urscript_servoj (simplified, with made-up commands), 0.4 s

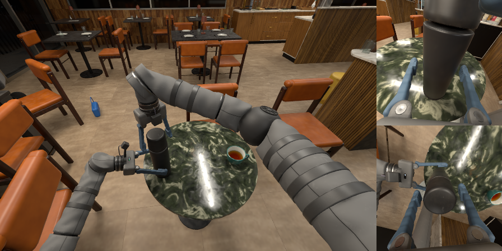R joints 82 -9 -77 69 -147 126 169, 502 157 231, 0 0 -100, 69 -73 0, 103. L joints 3 22 1 98 -112 85 -98, 504 153 97, 33 -91 -26, -94 -35 0, 116. Camera 103 5 683, 74 5 -67, 7 -100 0
right: servoj([1.4344, -0.1570, -1.3364, 1.2127, -2.5678, 2.1966, 2.9422])
right: rq_move(43)
left: servoj([0.0512, 0.3894, 0.0109, 1.7093, -1.9505, 1.4787, -1.7040])
left: rq_move(16)

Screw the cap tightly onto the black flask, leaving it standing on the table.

right: servoj([1.4492, -0.1573, -1.3355, 1.2120, -2.5578, 2.2034, 2.9250])
left: servoj([0.0510, 0.3900, 0.0102, 1.7138, -1.9544, 1.4763, -1.6989])
left: rq_move(1)
